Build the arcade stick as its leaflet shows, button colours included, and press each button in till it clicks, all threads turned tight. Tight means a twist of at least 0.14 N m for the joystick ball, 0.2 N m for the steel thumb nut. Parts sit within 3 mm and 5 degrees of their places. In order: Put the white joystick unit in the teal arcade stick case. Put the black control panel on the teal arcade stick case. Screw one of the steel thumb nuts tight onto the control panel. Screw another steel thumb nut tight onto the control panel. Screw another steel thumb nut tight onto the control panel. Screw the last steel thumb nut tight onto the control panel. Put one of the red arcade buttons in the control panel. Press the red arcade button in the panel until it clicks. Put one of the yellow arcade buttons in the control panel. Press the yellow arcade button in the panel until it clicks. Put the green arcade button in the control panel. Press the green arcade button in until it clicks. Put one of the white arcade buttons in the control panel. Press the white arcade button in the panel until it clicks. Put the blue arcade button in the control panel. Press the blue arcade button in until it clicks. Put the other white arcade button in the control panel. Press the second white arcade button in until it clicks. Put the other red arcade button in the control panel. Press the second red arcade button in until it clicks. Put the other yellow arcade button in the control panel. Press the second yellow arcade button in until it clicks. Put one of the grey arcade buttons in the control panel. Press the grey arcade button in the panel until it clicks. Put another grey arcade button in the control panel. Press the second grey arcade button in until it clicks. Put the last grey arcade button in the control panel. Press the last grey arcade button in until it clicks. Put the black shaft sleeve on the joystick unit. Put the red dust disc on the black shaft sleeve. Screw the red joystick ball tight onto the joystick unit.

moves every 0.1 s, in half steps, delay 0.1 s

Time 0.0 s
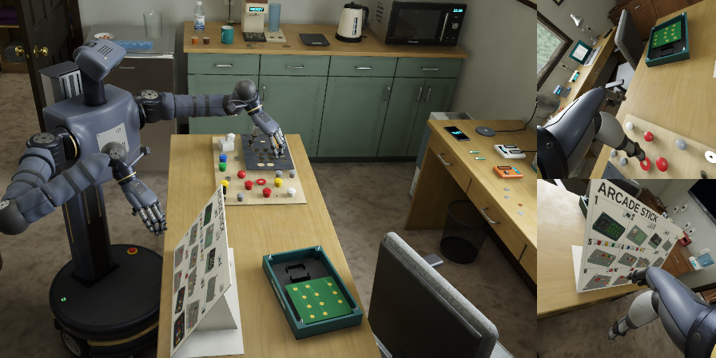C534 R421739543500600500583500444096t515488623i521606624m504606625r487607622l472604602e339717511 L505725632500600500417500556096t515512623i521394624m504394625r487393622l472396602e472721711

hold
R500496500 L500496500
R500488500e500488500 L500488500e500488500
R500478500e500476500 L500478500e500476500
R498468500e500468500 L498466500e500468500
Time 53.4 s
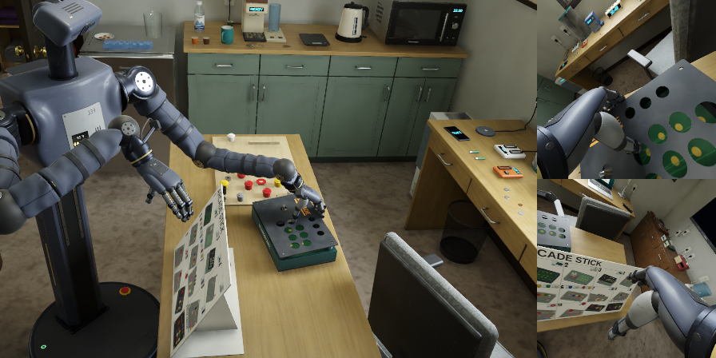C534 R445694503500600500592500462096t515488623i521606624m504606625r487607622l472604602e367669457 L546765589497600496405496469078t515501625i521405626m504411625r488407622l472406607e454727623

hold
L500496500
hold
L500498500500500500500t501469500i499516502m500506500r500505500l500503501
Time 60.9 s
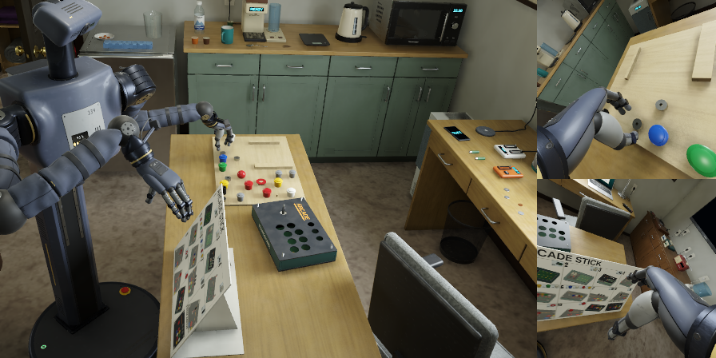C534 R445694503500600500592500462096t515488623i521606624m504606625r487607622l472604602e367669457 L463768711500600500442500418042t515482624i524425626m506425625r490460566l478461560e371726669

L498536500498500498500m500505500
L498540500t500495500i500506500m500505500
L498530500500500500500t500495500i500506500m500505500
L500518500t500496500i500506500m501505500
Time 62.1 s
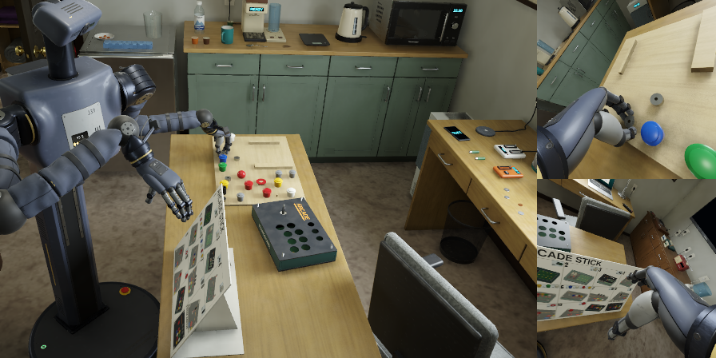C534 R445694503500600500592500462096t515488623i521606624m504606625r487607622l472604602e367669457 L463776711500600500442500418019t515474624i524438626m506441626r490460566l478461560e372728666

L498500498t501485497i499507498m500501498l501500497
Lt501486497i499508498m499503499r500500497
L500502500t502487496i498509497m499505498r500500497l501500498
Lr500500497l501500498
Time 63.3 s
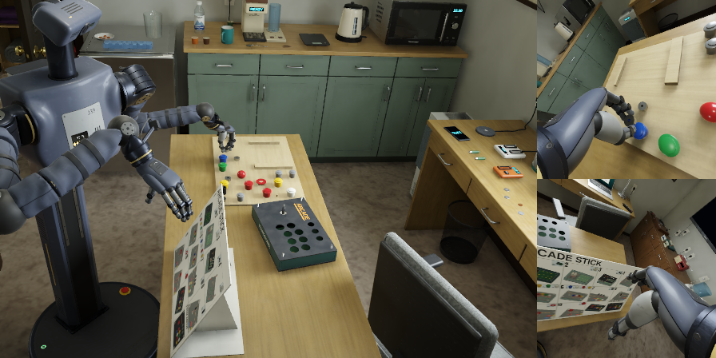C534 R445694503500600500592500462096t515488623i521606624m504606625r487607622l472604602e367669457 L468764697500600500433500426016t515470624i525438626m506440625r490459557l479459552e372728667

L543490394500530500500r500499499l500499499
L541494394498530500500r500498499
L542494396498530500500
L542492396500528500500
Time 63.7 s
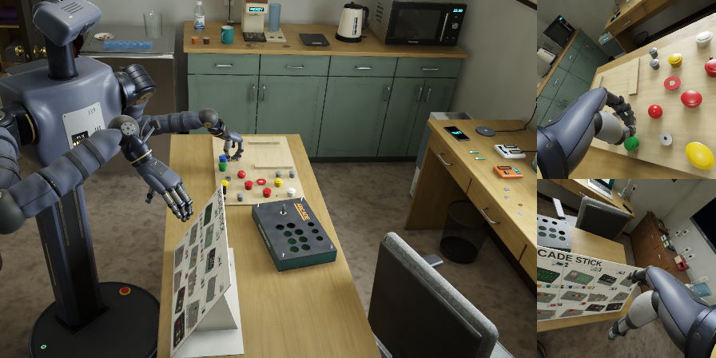C534 R445694503500600500592500462096t515488623i521606624m504606625r487607622l472604602e367669457 L477762675500600500418500442016t515470625i524438626m506440625r490457556l478458551e377729667

L541492394500528500500
L541492394498528500500e554512501
L540494396498528500500
L542494396500528500500
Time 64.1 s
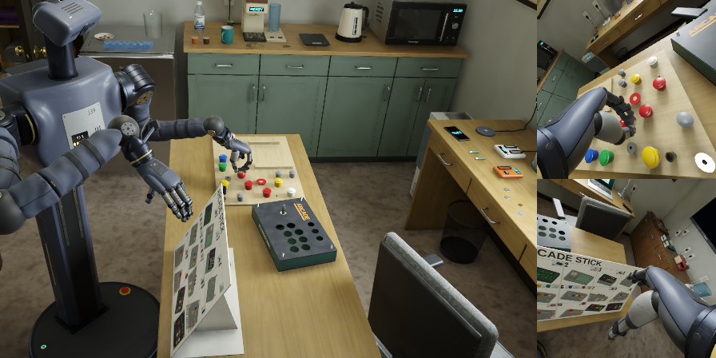C534 R445694503500600500592500462096t515488623i521606624m504606625r487607622l472604602e367669457 L486760652500600500408500460016t515470625i524438626m506440625r490457556l478458551e387732667

L543492394500530500500
L541492394498530500500
L540494396498530500500
L540496400498530500500
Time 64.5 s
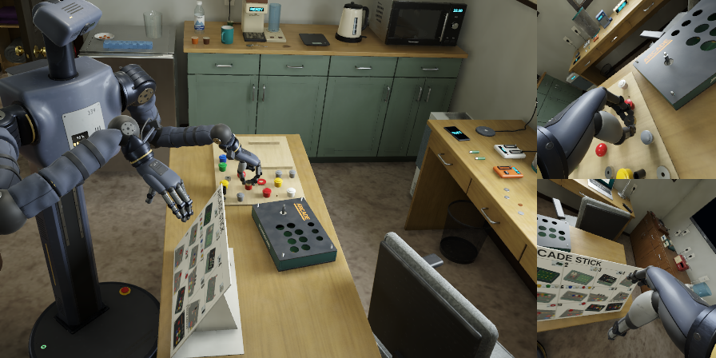C534 R445694503500600500592500462096t515488623i521606624m504606625r487607622l472604602e367669457 L494759630500600500402500481016t515470625i524438626m506440625r490457556l478458551e402735664

L538496408500532500500
L531502424500526500500
L522508441
L512508465
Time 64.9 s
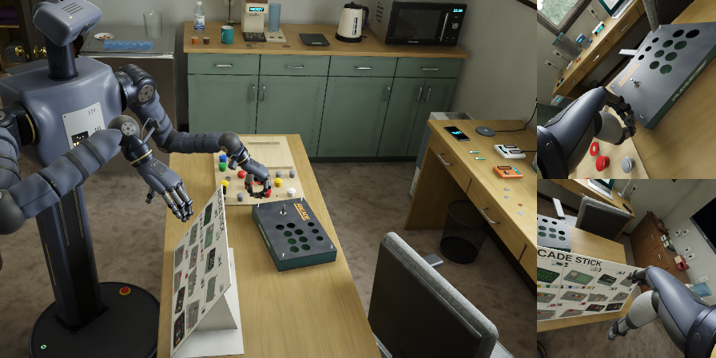C534 R445694503500600500592500462096t515488623i521606624m504606625r487607622l472604602e367669457 L502759612500600501400500501016t515470625i524438626m506440625r490457556l478458551e416737659

L505504484t503482494i497513495m500505498
hold
hold
hold
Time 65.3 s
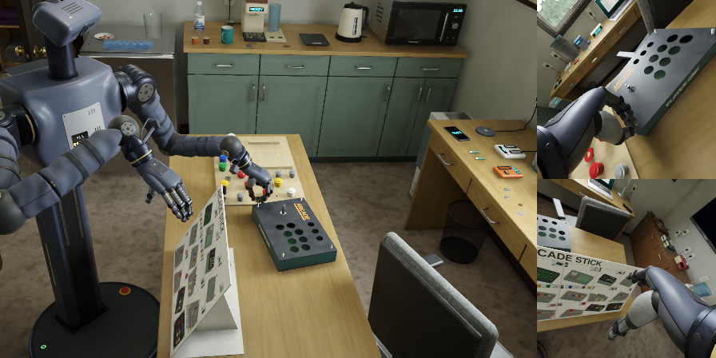C534 R445694503500600500592500462096t515488623i521606624m504606625r487607622l472604602e367669457 L503760608500600500400500501016t515470625i523438626m506440625r490457556l478458551e418738656

hold
L500506500
L500512498
L500514498
L500512500
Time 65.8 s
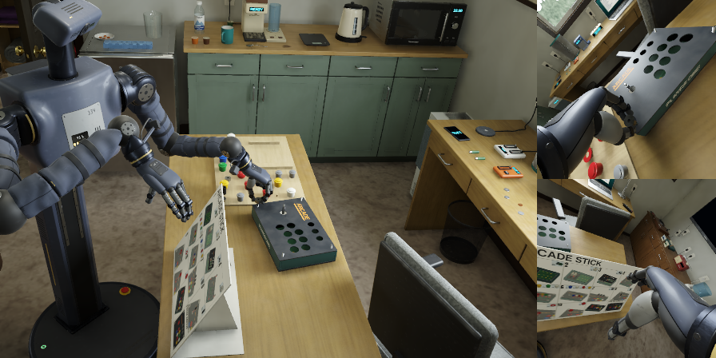C534 R445694503500600500592500462096t515488623i521606624m504606625r487607622l472604602e367669457 L503761608500600500400500501016t515470625i523438626m506440625r490457556l478458551e418738655

L500510500
L500512500
L500512500
L500510500e498496506
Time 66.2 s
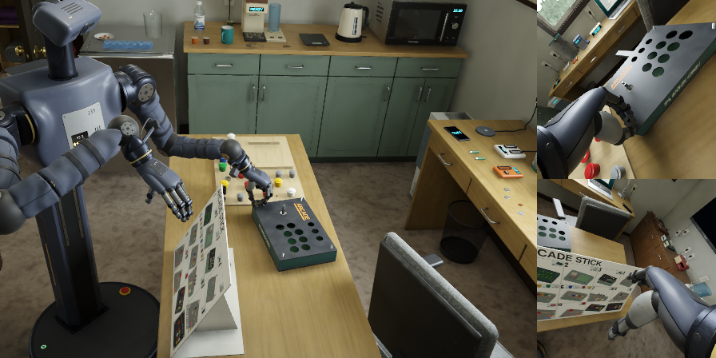C534 R445694503500600500592500462096t515488623i521606624m504606625r487607622l472604602e367669457 L503764608500600500400500501016t515470625i523438626m506440625r490457556l478458551e417738655

hold
L500504500
hold
hold
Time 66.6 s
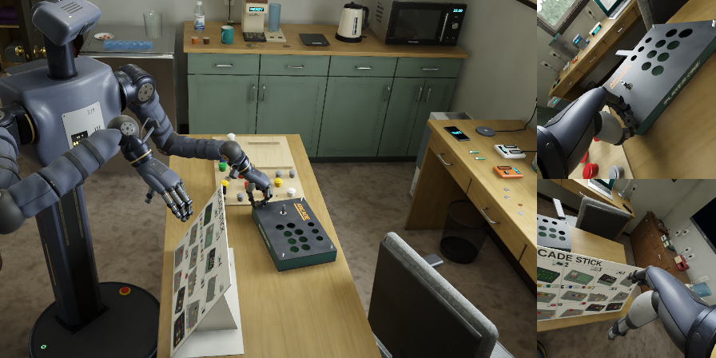C534 R444694503500600500592500462096t515488623i521606624m504606625r487607622l472604602e367669457 L503765608500600500400500500017t514471624i523438626m506440625r490457556l478458551e417738656

Lt501491497i499506498m500502499
L500502500t501500500i500501500m500501500
L500500500t500501500i500498500m500498500
L502500500t500502500i500497500m500497500
L508500498t500503500i500496500m500496500
L516498499t500507500i500492500m500491500r500501502l500501501
L520498499t501510500i500490500m500488501r500503503l501503503
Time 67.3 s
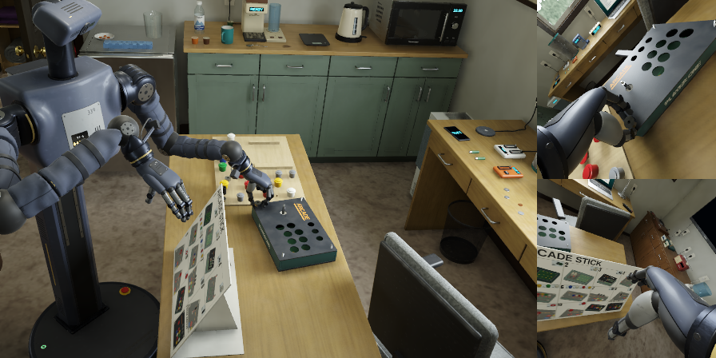C534 R444694503500600500592500462096t515488623i521606624m504606625r487607622l472604602e367669457 L504765608500600500400500500025t514476625i524435626m506437625r490457556l478458551e417738656

L520500501t501507499r500501505l500501504
L516502507t501503499r500501503l500501503
L511502513t501499499r500499505l500499504
L513500515t501495500r500501505l501501505
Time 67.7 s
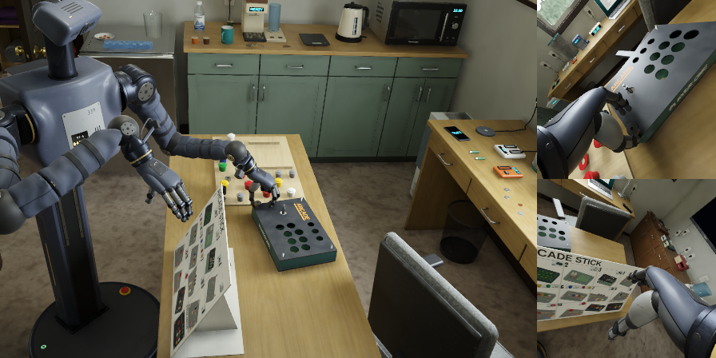C534 R445694503500600500592500462096t515488623i521606624m504606625r487607622l472604602e367669457 L507765609500600500400500501048t516489624i523426626m506426626r490459560l478460555e420737655

L517500513t499492500r500501505
L522500505t499490500
L524500499t500487500
L523500491t502485499
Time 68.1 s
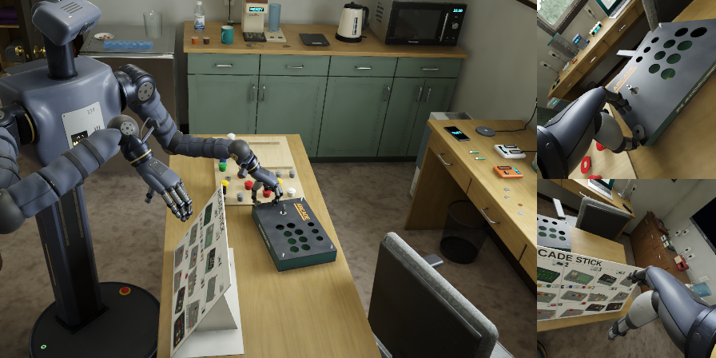C534 R444694503500600500592499462096t515488623i521606624m504606625r487607622l472604602e367669457 L510765611500600500400500501050t512491624i523426626m506426626r490460566l479461559e421736656

L517498485t505485499
L509498481t508488499
L501500478t508494500
L493502480t507499501
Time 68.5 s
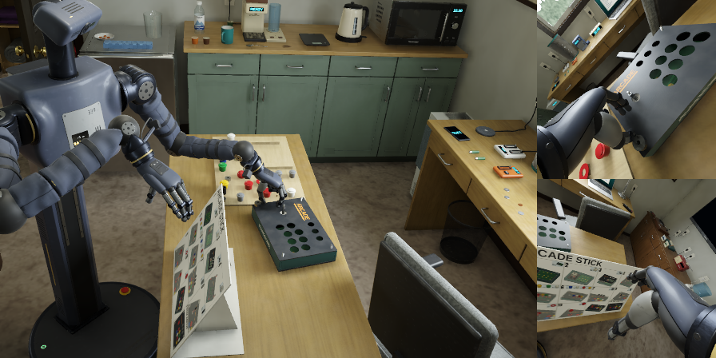C534 R445694503500600500592500462096t515488623i521606624m504606625r487607622l472604602e367669457 L514765608500600500400500501033t514474623i523426626m506426626r490460566l479461559e424736654

L487500485t504502501
L482500493t502505501
L480500497t500506501
L478502505t498508501
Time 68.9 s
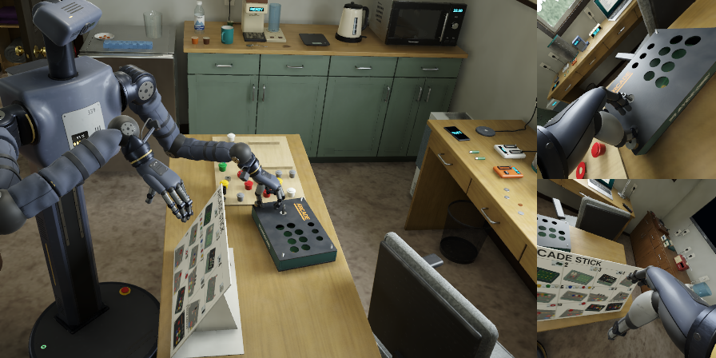C534 R445694503500600500592500461096t515488623i521606624m504606625r487607622l472604602e367669457 L511764606500600500400500500031t520472623i523426626m506426626r490460566l479461559e424737652

L477502509t496511501
L481502515t493513502
R500498504 L489502521t490514501
L496502526t488512501
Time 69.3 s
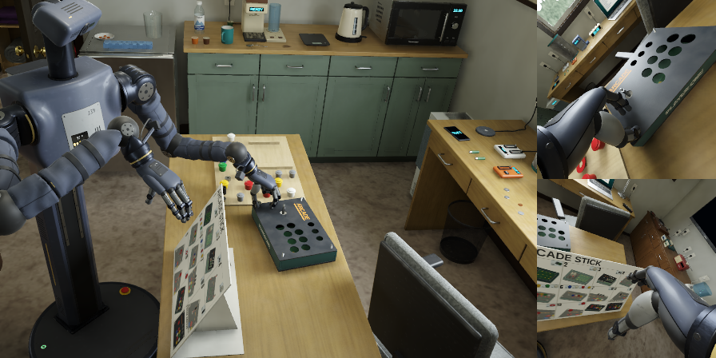C534 R445694503500600500592500461096t515488623i521606624m504606625r487607622l472604602e367669457 L508764606500600500400500500038t523479624i523426626m506426626r490460566l479461559e421738653

L506502526t487506500
L515500519t490500499
R500500500 L517500511t495497499
R498500496 L518500501t501495500
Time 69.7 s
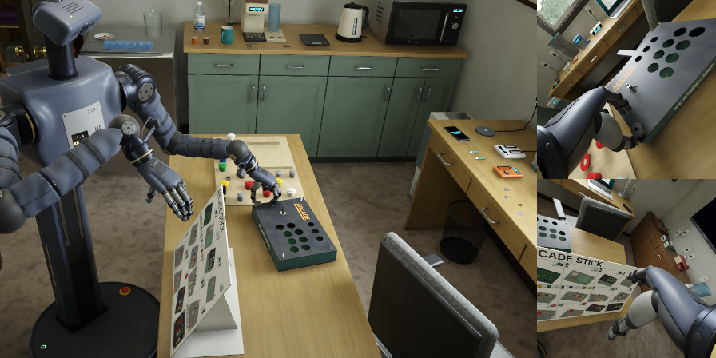C534 R445694504500600500592500462096t515488623i521606624m504606625r487607622l472604602e367669457 L509765611500600500400500500047t510488624i523426626m506426626r490460566l479461559e420737656

L518500495t504494500
L517498491t506494501
L515498487t508492500
L511500483t509491500
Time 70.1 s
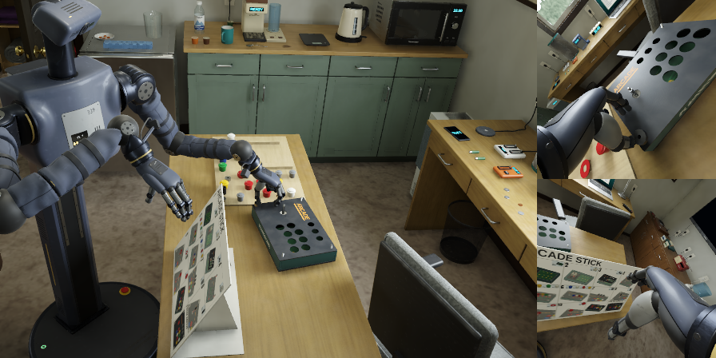C534 R444694503500600500592499462096t515488623i521606624m504606625r487607622l472604602e367669457 L512765611500600500400500500045t508486624i523426626m506426626r490460566l479461559e423736655

L503500478t511492500
L493500478t511496500
L485500479t510501501
L481502487t506504501
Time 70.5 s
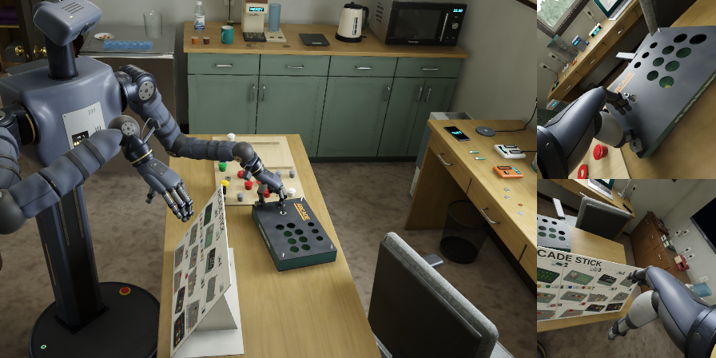C534 R445694503500600500592500462096t515488623i521606624m504606625r487607622l472604602e367669457 L513765607500600500400500501033t517473623i523426626m506426626r490460566l479461559e425737652

L478502495t503506501
L478502503t499506501
R500500502 L479502511t496508501
L483502517t494509501
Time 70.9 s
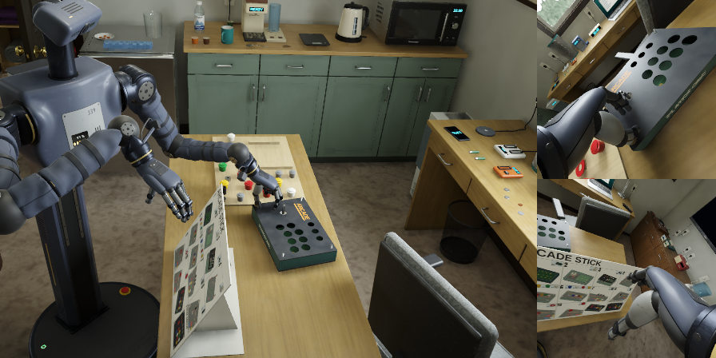C534 R445694503500600500592500461096t515488623i521606624m504606625r487607622l472604602e367669457 L509765605500600500400500501034t524475624i523426626m506426626r490460566l479461559e422738652

L489502519t492509501
L499500522t490507500
L507500522t489503500
L513500521t488498499
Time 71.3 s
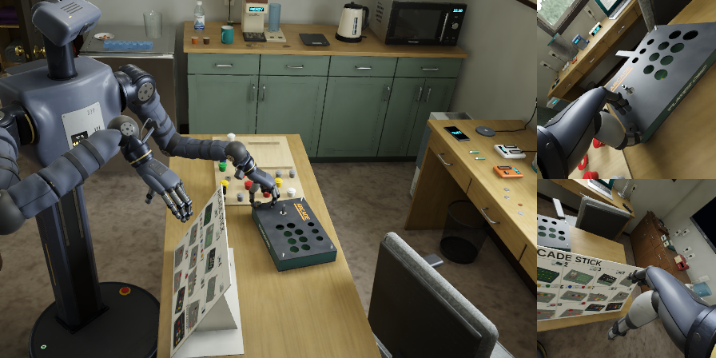C534 R444694503500600500592500461096t515488623i521606624m504606625r487607622l472604602e367669457 L507765608500600500400500500047t521488625i523426626m506426626r490460566l479461559e420737654

L519500515t490494499
L522500503t494491499
L522500495t499492499
L519498491t502493499
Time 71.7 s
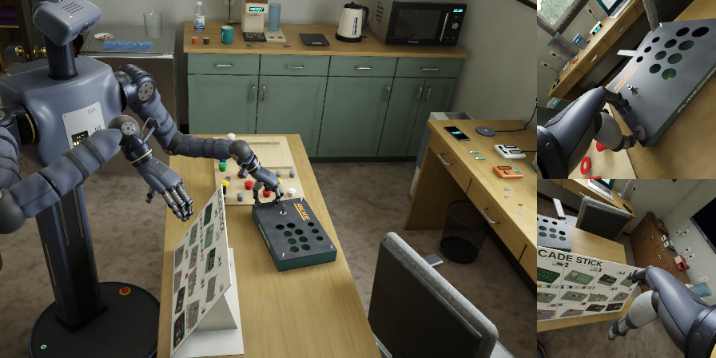C534 R445694503500600500592500462096t515488623i521606624m504606625r487607622l472604602e367669457 L511765611500600500400500500044t508485624i523426626m506426626r490460566l479461559e421737655

L513498489t505494500
L507500484t506497500
L501502482t507499501
L493500482t507501501
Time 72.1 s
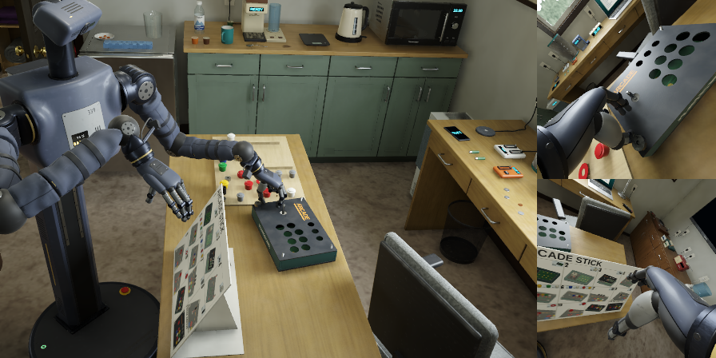C534 R445694503500600500592500462096t515488623i521606624m504606625r487607622l472604602e367669457 L514765609500600500400500501035t510476623i523426626m506426626r490460566l479461559e424737653

L487500483t507504501
L481502489t507506501
L476504495t505509501
L474504500t503511502
